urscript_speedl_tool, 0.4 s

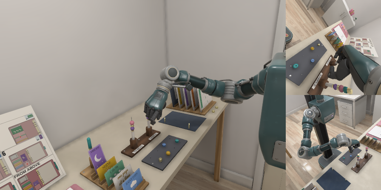R 26 366 703, -23 97 10, -45 -2 -89, 18, tips 17 24 107, 17 70 108, 6 44 74, -10 41 66, -21 39 60. Base. Camera 480, -3 32 95, 100 8 0

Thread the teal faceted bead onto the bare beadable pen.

speedl(in_tool([0.158, -0.082, 0.055, -0.16, -0.16, -0.68]), a=5)
rq_move(207)
set_thumb([0.000, 0.000, 0.000])
set_index([0.000, 0.000, 0.000])
set_middle([0.000, 0.000, 0.000])
set_ring([0.000, 0.000, 0.000])
set_little([0.000, 0.000, 0.000])
set_base([0.000, 0.000, 0.000])
